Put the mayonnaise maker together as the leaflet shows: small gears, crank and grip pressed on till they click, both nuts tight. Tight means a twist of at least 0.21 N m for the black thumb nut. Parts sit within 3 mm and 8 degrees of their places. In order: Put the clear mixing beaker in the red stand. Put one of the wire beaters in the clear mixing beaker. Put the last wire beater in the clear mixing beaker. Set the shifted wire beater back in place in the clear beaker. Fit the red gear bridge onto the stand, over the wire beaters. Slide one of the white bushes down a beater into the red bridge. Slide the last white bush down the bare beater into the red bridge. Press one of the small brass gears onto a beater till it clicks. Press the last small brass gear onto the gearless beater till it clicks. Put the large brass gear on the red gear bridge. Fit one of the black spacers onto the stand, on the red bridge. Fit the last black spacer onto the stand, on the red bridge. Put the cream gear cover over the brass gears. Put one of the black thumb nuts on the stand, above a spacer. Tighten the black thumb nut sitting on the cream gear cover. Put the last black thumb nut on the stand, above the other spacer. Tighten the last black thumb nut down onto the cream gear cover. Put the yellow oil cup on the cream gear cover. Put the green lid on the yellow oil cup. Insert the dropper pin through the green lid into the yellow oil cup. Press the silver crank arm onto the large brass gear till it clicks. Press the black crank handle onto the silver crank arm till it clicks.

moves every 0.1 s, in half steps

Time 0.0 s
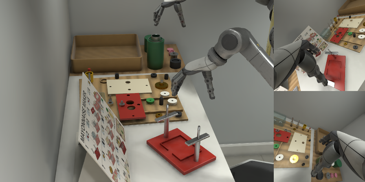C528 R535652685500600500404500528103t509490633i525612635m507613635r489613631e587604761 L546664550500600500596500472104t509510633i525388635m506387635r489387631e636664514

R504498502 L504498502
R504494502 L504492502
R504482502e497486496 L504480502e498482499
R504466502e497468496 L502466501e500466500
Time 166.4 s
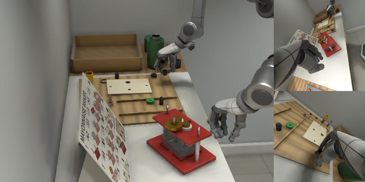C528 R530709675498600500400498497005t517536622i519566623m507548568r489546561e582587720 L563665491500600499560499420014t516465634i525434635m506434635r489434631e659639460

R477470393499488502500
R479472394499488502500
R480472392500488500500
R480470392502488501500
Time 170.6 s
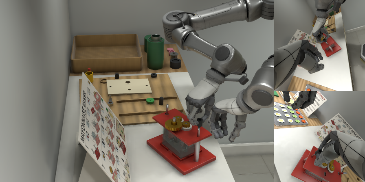C528 R550684533497600500418498443005t517536622i519566623m507548568r489546561e538635631 L563665491500600500560500420014t516465634i525434635m506434635r489434631e659638460

R502508501
R501510503
R501510503
R501510503
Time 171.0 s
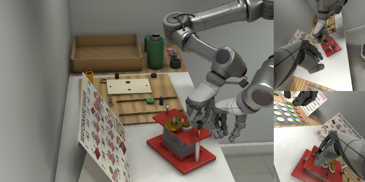C528 R550686533496600500418497443005t517536622i519566623m507548568r489546561e538637631 L563665491500600500560500420014t516465634i525434635m506434635r489434631e659638460

R501508503
R501508503e501500498
R504510502
R504510502
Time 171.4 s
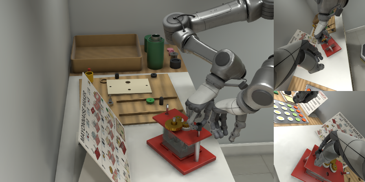C528 R550688533496600500418497443005t517536622i519566623m507548568r489546561e538637631 L563665491500600500560500420014t516465634i525434635m506434635r489434631e659638460

R502510501
R501508503
R501508503
R501508503
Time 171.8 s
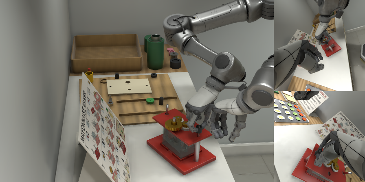C528 R550690533496600500418497443005t517536622i519566623m507548568r489546561e539639631 L563666491500600500560500420014t516465634i525434635m506434635r489434631e659638460

R502508501
R502508501
R502510501
R503510504
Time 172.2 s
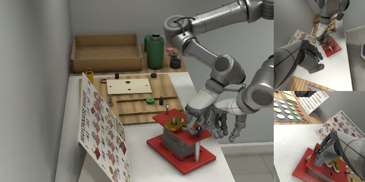C528 R550693533496600500418497443005t517536622i519566623m507548568r489546561e539640631 L563665491500600500560500420014t516465634i525434635m506434635r489434631e659638460

R503510504
R501508503
R502506501
hold
